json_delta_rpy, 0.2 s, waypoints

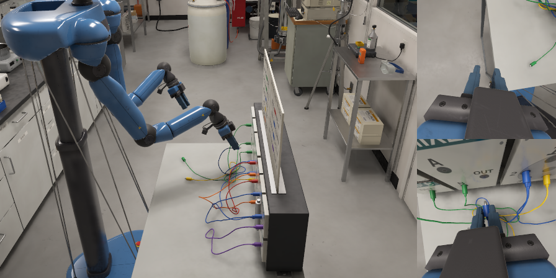R 617 -30 152, 48 -6 -87, -7 -100 2, 13. L 406 353 199, 45 -21 -87, -42 -91 1, 28. Base. Camera 365 -1627 1094, 7 87 -49, 100 -9 -3

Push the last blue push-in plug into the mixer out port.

{"right": {"position": {"x": 30.0, "y": -6.4, "z": -7.8}, "rotation": {"roll": 1.4, "pitch": -1.3, "yaw": -3.6}, "grip": 0.00}, "left": {"position": {"x": 0.6, "y": 0.1, "z": -0.3}}, "base": {"forward": 0.1, "left": 0.0, "turn_left": 0.0}}
